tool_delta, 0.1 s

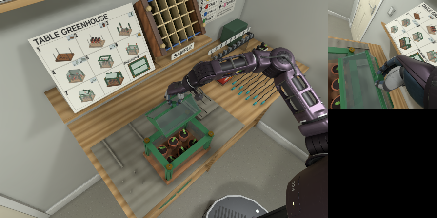R 52 646 523, 0 100 0, -98 -1 19, 14, tips 13 24 104, 20 50 106, 5 52 105, -8 36 47, -18 34 43. Base. Camera 926, 1 80 60, 100 -2 0

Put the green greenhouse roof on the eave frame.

R550475500500500500486t501512497i499494498m500494498r500500500l500500500 B500500500
